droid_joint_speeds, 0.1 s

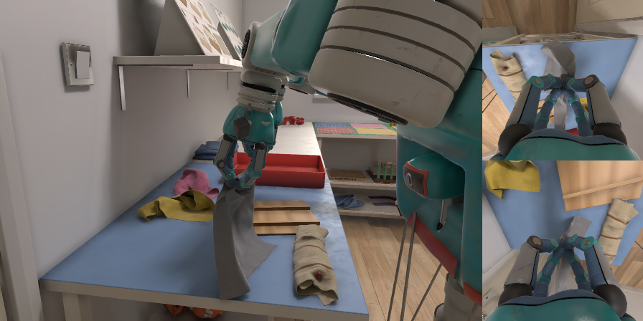R joints 106 42 -69 101 94 -94 -51, 469 -73 203, 23 -1 -97, -65 74 -16, 3, tips 0 -9 120, 9 0 119, 0 8 120, -3 0 117. L joints 108 52 -76 104 -83 88 118, 481 122 201, 23 -1 -97, 72 67 16, 6, tips 0 9 119, 9 0 119, 0 -10 120, -8 0 119. Torso joints 297. Base. Camera 405 646 371, 12 -96 -24, -99 -13 0

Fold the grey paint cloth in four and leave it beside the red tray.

[-0.10, -0.04, -0.13, -0.01, -0.39, 0.18, -0.01, 1.00, 0.000, 0.000, 0.000, 0.000, 0.000, 0.000, 0.000, 0.000, 0.000, 0.000, 0.000, 0.000, -0.10, -0.07, -0.12, -0.02, -0.39, -0.19, 0.04, 1.00, 0.000, 0.000, 0.000, 0.000, 0.000, 0.000, 0.000, 0.000, 0.000, 0.000, 0.000, 0.000, 0.000, 0.000, 0.000, 0.00]
